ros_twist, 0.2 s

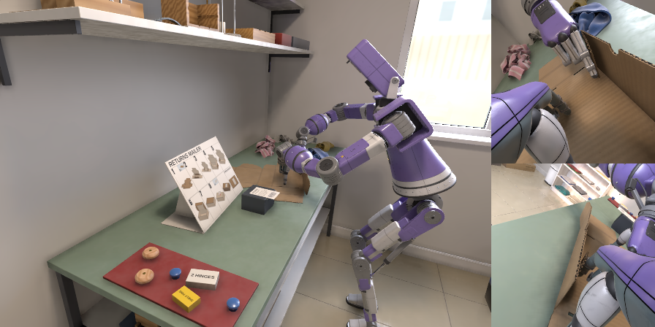R 460 -161 823, 0 2 -100, -5 100 2, 72, tips 15 -12 123, 15 105 123, 6 44 74, -10 40 66. L 523 -9 813, 1 -2 -100, -13 99 -2, 70, tips 16 13 122, 15 -101 125, 6 -44 75, -10 -40 66. Base. Camera 309 1420 1410, 28 -90 -34, -95 -31 2

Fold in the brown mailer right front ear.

right_twist: {linear: {x: 0.054, y: -0.037, z: 0.006}, angular: {x: 0.00, y: 0.00, z: -0.60}}
right_gripper: {position: 0.072}
right_thumb: {thumb_x: 0.000, thumb_y: 0.000, thumb_z: 0.000}
right_index: {index_x: 0.000, index_y: 0.000, index_z: 0.000}
right_middle: {middle_x: 0.000, middle_y: 0.000, middle_z: 0.000}
right_ring: {ring_x: 0.000, ring_y: 0.000, ring_z: 0.000}
left_twist: {linear: {x: 0.000, y: 0.000, z: 0.000}, angular: {x: 0.00, y: 0.00, z: 0.00}}
left_gripper: {position: 0.055}
left_thumb: {thumb_x: 0.000, thumb_y: 0.000, thumb_z: 0.000}
left_index: {index_x: 0.000, index_y: 0.000, index_z: 0.000}
left_middle: {middle_x: 0.000, middle_y: 0.000, middle_z: 0.000}
left_ring: {ring_x: 0.000, ring_y: 0.000, ring_z: 0.000}
cmd_vel: {linear: {x: 0.000, y: 0.000}, angular: {z: 0.00}}
